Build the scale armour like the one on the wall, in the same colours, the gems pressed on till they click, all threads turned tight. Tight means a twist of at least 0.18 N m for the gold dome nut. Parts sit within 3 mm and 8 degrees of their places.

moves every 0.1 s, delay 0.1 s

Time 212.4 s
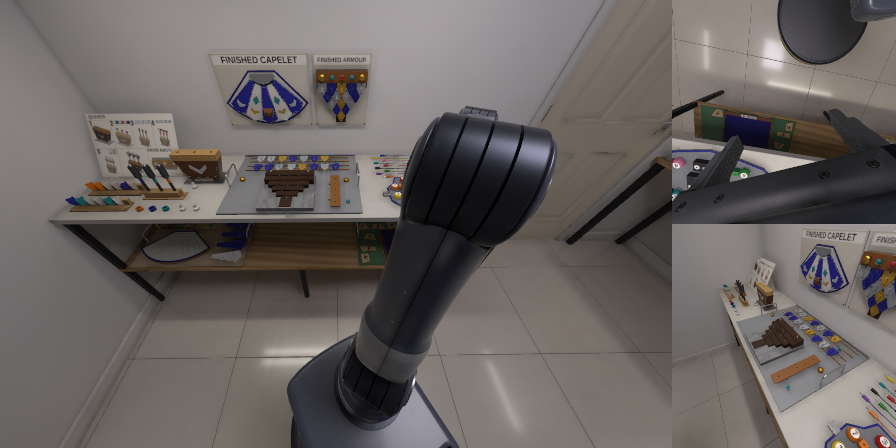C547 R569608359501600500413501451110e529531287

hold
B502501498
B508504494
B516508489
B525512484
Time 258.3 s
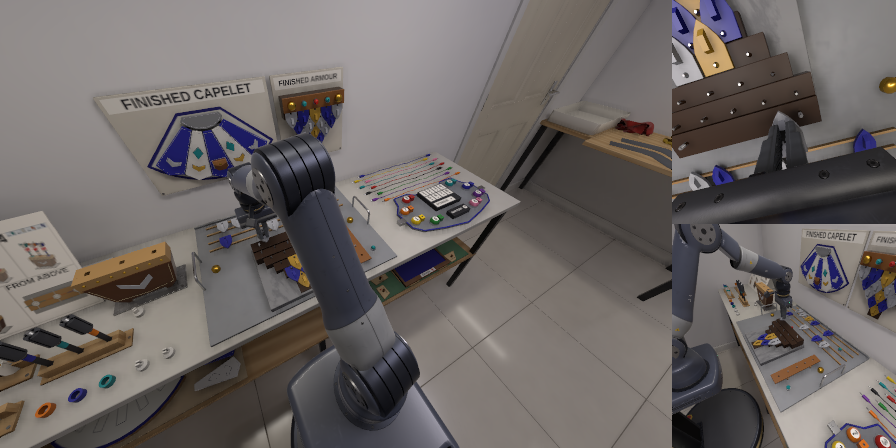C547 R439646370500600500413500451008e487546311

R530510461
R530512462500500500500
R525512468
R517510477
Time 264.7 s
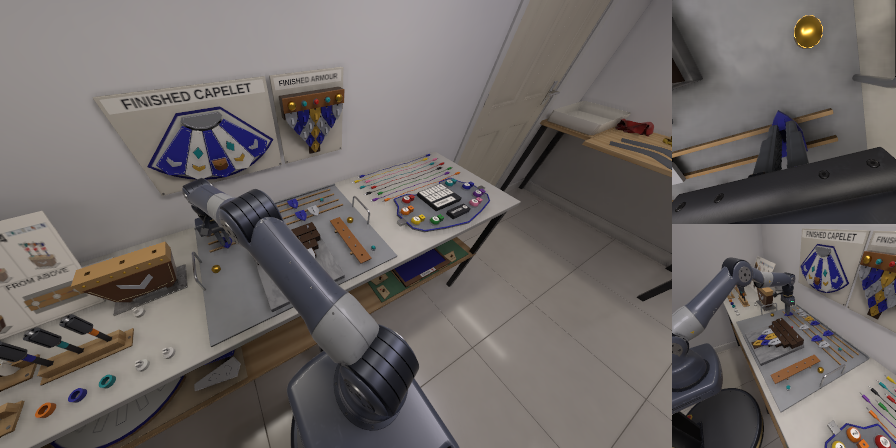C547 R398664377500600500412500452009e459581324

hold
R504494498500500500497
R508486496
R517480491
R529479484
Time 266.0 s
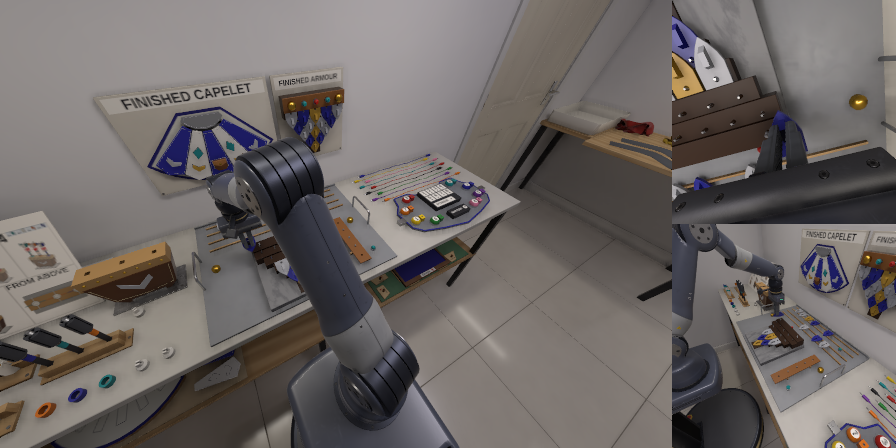C547 R432646359500600500413500451008e484546307

R538511479
R530511484
R519508490
hold
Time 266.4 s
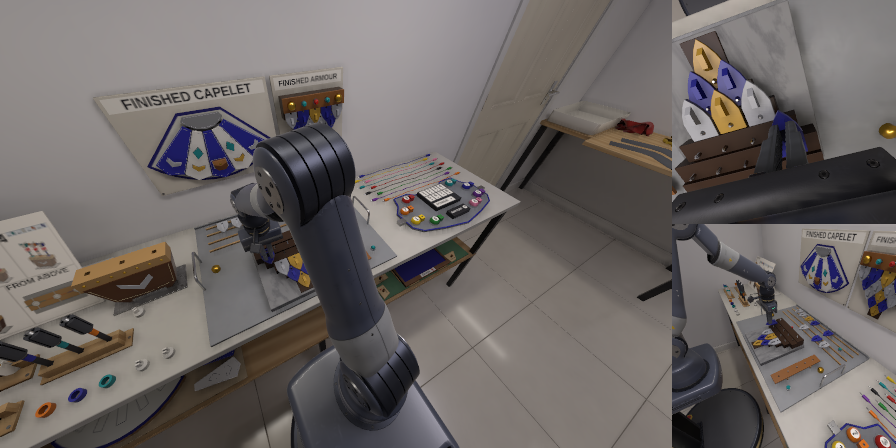C547 R448650351500600500413500451008e492539302

R502500499
hold
hold
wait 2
R500500500
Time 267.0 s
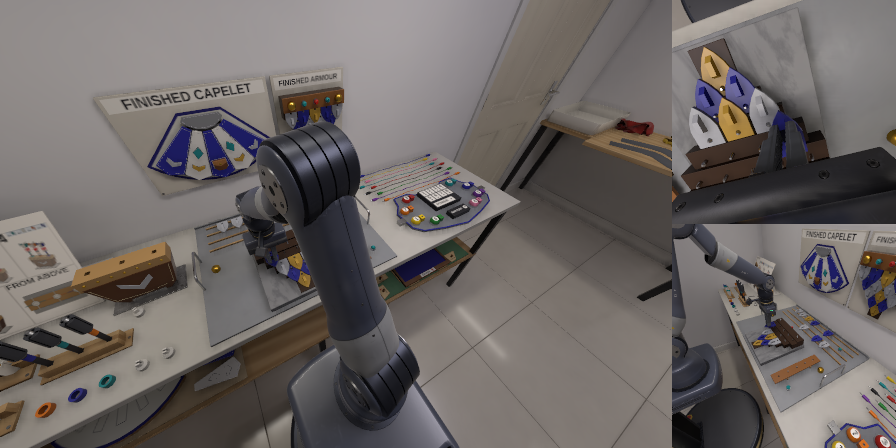C547 R450651349500600500413500451008e493539301

hold
R500500500
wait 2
R501502500501501500500
R500505500
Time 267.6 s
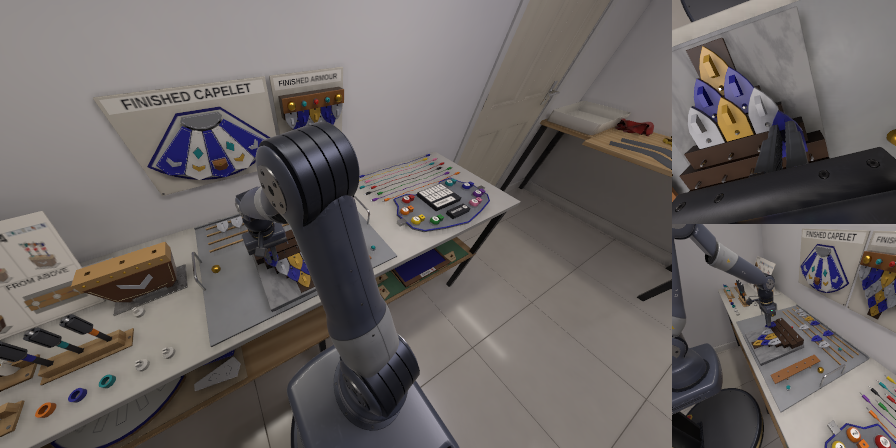C547 R450651349500600500413500451008e493539301

R500506499
R501506500
R501506500
R501506500
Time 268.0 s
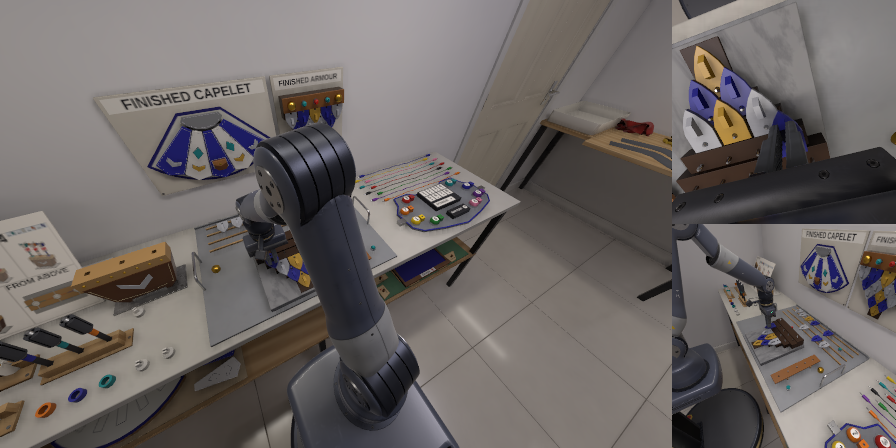C547 R449654350500600500412500452008e492540302

hold
R501501500501500501513
hold
R501500499500500500500
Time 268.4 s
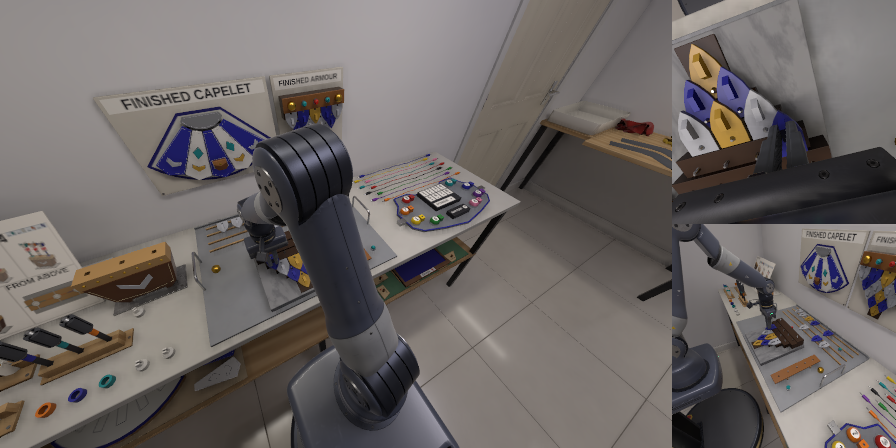C547 R449656350500600501412500452013e491540303

hold
R500498500
R498491503
R494485508501500501500
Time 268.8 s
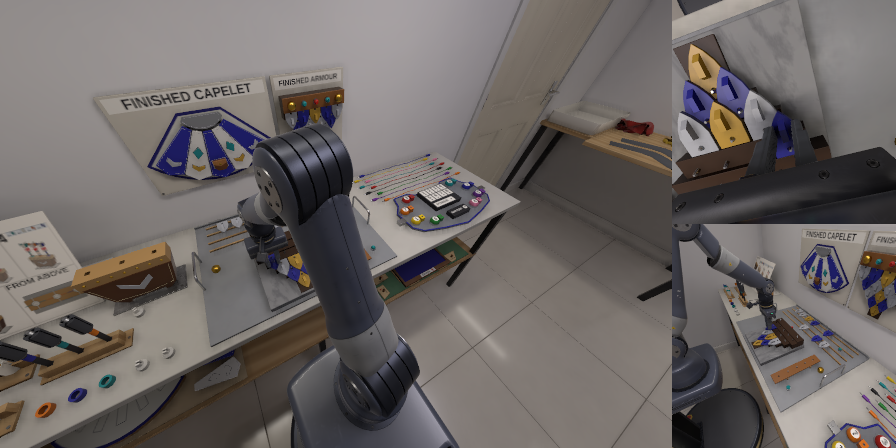C547 R449656350500600501412500452021e491540303

R484484519502500501500
R474487529503500501500
R468490535503500502500
R467493537503500502500
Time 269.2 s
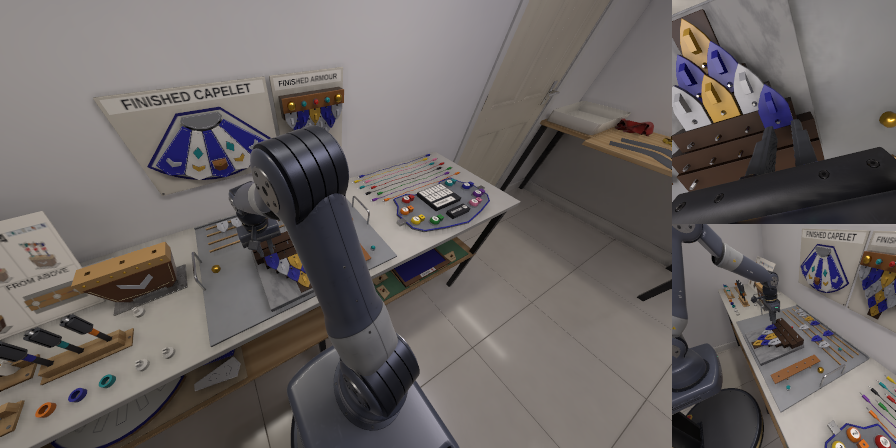C547 R442649357499600504412501452021e489542305

R468498538504500502500
R467504538504499502500
R468509536504499503500
R468512536504500503500
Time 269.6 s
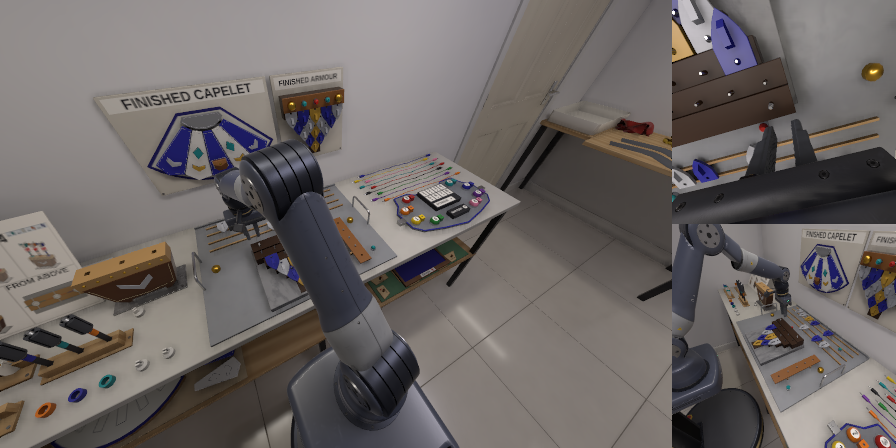C547 R427648374496600508412501452021e480551314

R468512536504500502500
R468512537504500502500
R468512537504500503500
R469512535504500503500
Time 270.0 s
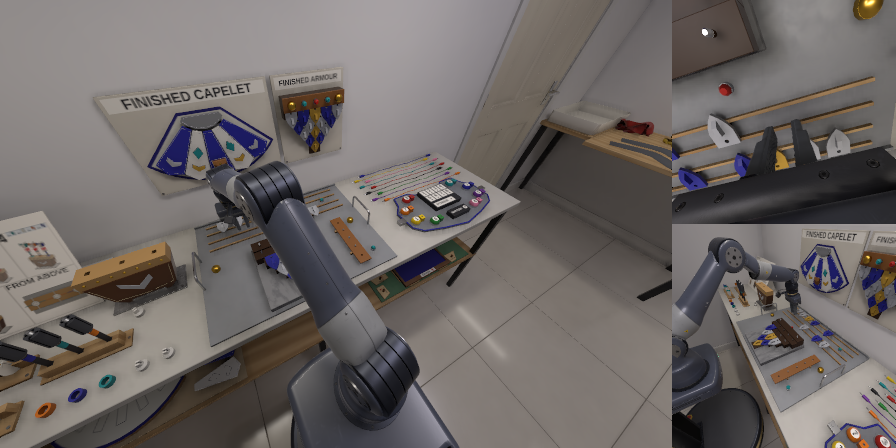C547 R412654390493599513412500452021e471566324

R475509528503500502500
R482506520503500501500
R491502511502499501500
hold
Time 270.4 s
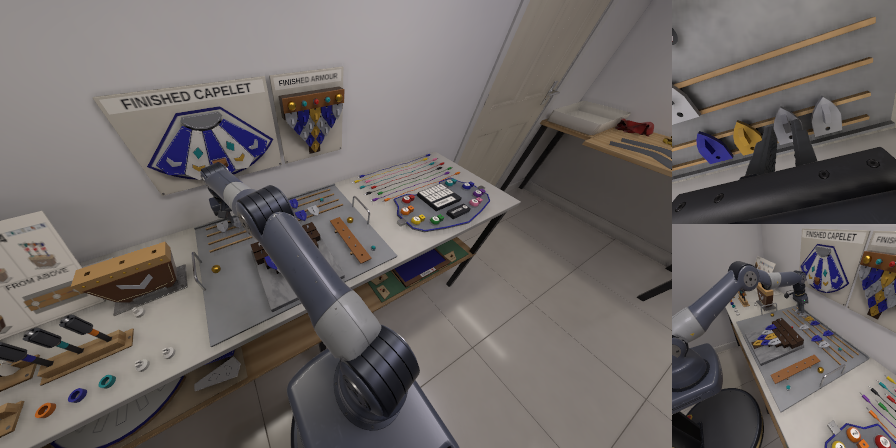C547 R402658401491598517412500452021e463585331

hold
hold
hold
hold
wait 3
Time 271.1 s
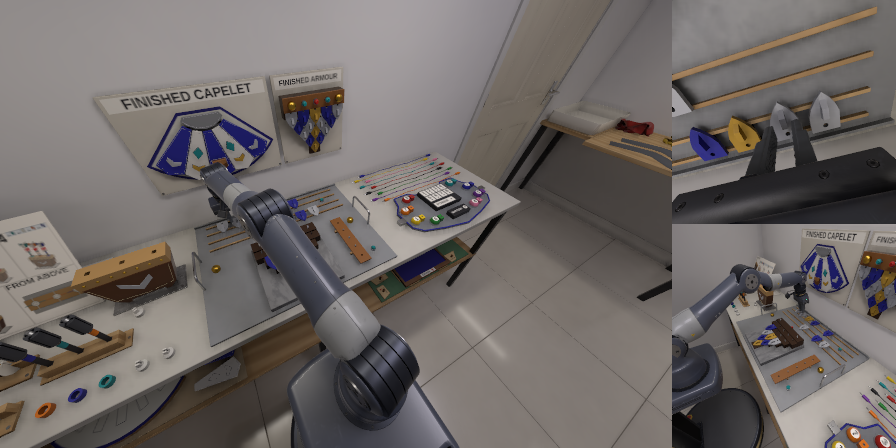C547 R400658403490598518413500451021e463586332

R502504499500501500500
R502509499500502500500
R501510499
R501508499
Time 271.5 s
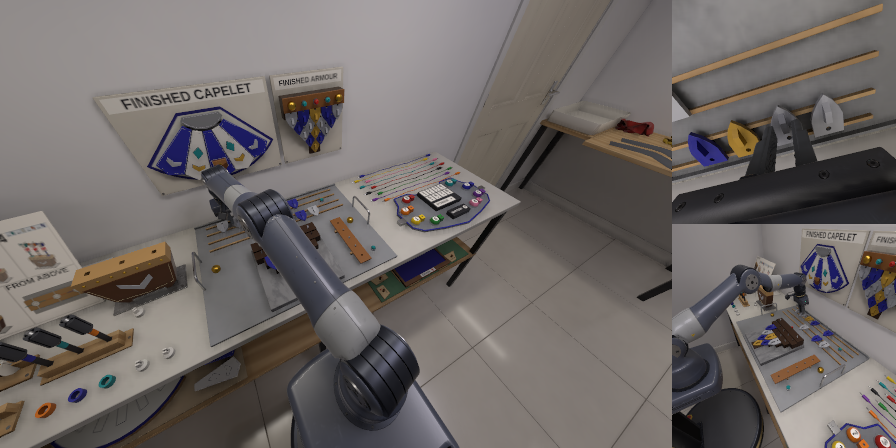C547 R400661403491598518412500453021e463586332

R501505500
R501502500
hold
hold
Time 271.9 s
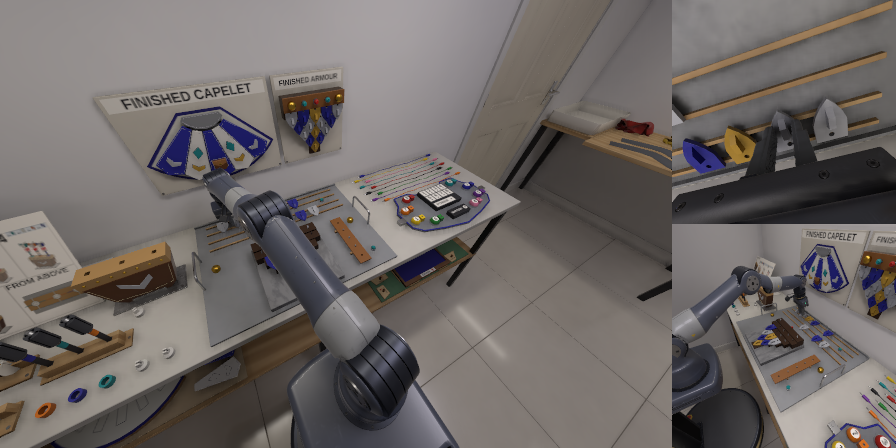C547 R400663403491598518412500453021e463588332

R501499500500500500486
hold
hold
hold
R502497499
